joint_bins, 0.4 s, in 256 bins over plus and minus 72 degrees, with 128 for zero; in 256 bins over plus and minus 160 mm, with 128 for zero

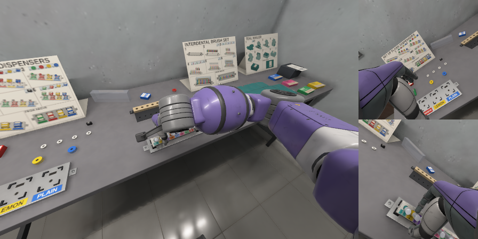R joints 98 44 -74 134 38 -96 81, 462 -96 78, 1 0 -100, 100 -1 1, 19, tips 15 19 124, 17 62 124, 7 44 74, -10 41 66. L joints 122 93 -46 125 96 -95 33, 379 358 323, 0 0 -100, -100 0 0, 96, tips 15 12 123, 21 -106 124, 4 -106 125, -13 -107 122. Torso joints 338. Base. Head -25 45. Camera 185 -35 441, 64 -31 -70, -43 -90 0

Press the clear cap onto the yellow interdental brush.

133 126 133 126 136 124 126 67 128 128 128 127 136 128 128 128 128 128 128 128 128 128 128 128 128 128 128 255 128 128 128 128 128 128 128 128 128 128 128 128 128 128 128 128 128 128
